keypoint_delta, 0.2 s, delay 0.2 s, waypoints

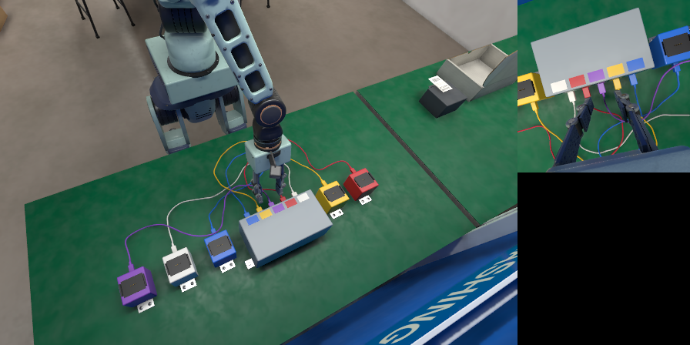R 63 675 337, 10 97 -21, -90 0 -43, 50. Base. Camera 764, 4 86 51, 100 -5 0

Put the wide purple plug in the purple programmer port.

R492463517496500498504500502 B500500500
